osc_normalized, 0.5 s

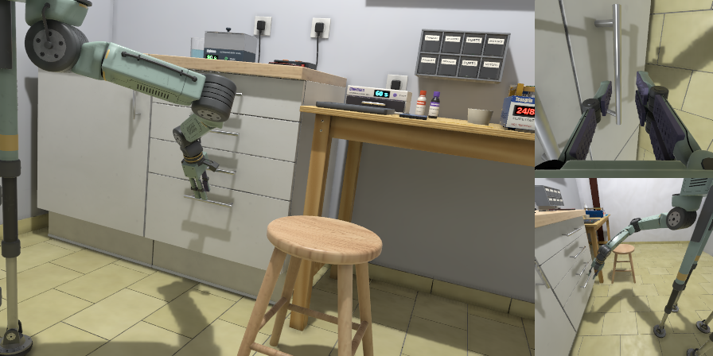R 674 357 230, 37 38 -85, -60 -60 -53, 31. Camera 287 -1153 604, 37 91 -19, 93 -36 10

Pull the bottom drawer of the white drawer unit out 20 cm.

[0.135, 0.160, -0.238, -0.002, 0.002, -0.006, 0.58]
